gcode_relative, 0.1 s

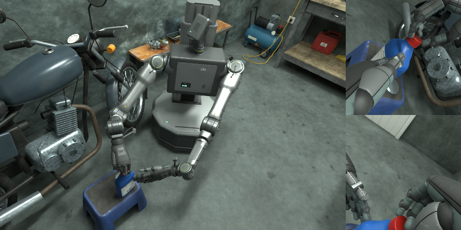R 734 -374 453, 4 -7 -100, 90 44 1, 19, tips 12 35 147, 29 81 150, 7 62 140, -12 51 67, -26 50 61. L 632 -254 382, -76 -60 -25, -66 70 30, 35, tips 66 -124 88, 32 -171 116, 6 -183 121, -21 -172 116, -47 -147 101. Camera 1373 -191 1527, -71 4 -70, -3 100 9

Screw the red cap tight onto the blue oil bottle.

T1 G91 G1 X-0.1 Y0.4 Z3.0 A0.5 B0.3 C2.9 S16.1
T1 M100 (thumb) -1.9 -6.6 1.1
T1 M100 (index) 0.3 3.1 0.6
T1 M100 (middle) 0.1 -0.8 -1.4
T2 G91 G1 X0.8 Y1.1 Z0.3 A0.0 B0.0 C0.0 S34.6
